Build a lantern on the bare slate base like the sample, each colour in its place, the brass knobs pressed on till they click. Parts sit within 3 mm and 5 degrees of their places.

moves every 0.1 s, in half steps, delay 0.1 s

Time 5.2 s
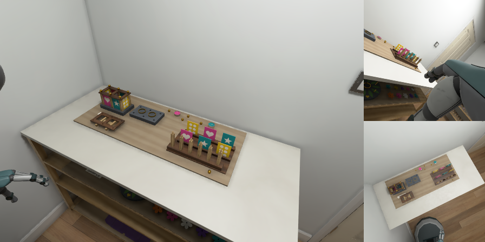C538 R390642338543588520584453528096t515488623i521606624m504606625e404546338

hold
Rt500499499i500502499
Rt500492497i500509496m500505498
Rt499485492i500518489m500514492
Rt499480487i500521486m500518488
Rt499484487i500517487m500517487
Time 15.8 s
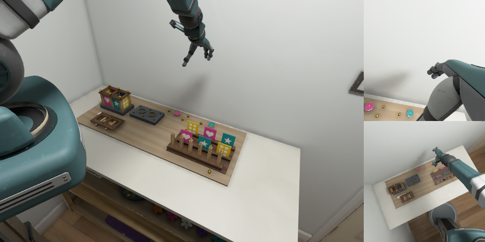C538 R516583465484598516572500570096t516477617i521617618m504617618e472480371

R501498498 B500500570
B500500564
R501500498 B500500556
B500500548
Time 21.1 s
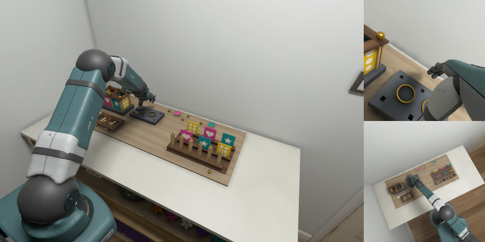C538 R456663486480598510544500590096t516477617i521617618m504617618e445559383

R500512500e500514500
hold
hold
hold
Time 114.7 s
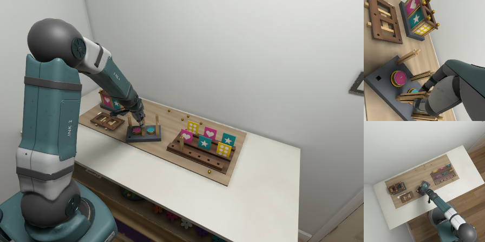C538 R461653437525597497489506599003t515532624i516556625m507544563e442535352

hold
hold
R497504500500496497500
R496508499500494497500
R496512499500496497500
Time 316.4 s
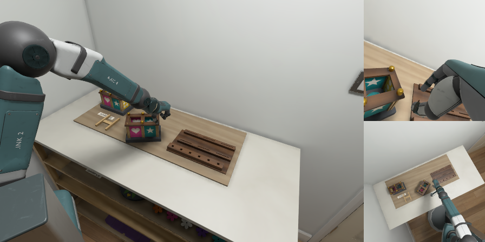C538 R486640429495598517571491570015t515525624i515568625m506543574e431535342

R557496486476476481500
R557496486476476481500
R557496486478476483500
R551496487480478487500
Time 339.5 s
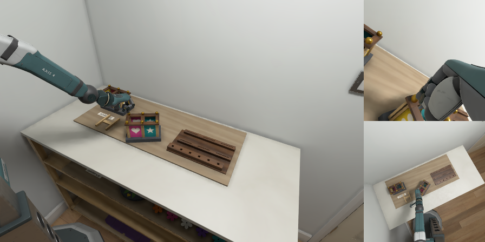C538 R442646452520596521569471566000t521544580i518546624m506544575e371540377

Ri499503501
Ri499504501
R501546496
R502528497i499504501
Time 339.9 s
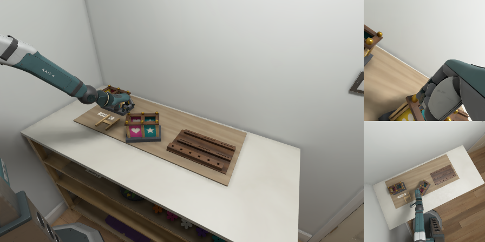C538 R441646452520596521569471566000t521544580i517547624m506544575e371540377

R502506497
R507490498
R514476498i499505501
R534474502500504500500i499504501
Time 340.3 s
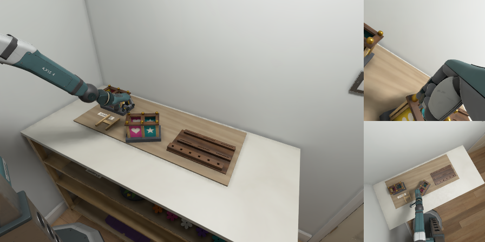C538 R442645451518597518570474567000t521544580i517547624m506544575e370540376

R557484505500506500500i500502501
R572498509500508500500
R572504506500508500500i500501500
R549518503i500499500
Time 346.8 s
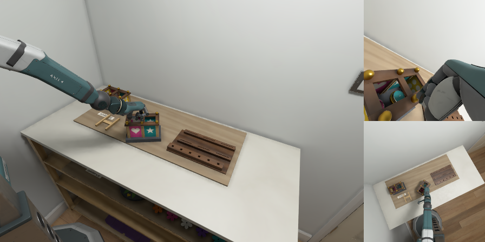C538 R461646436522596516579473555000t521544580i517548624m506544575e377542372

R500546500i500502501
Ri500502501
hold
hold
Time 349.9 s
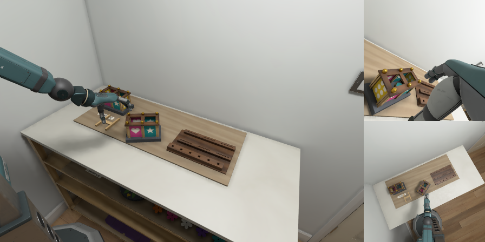C538 R439627419521597515579474555096t515488623i521606624m504606625e351527354

hold
hold
hold
hold
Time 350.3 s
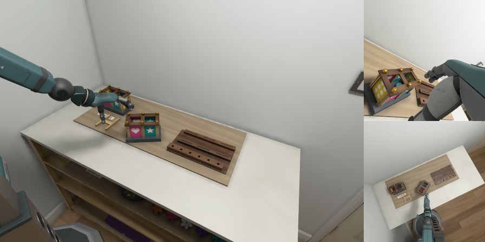C538 R439627419521597515579474555096t515488623i521606624m504606625e351527354

hold
hold
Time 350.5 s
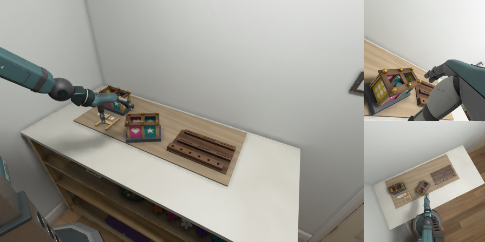C538 R439627419521597515579474555096t515488623i521606624m504606625e351527354

hold
hold
hold
hold
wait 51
done
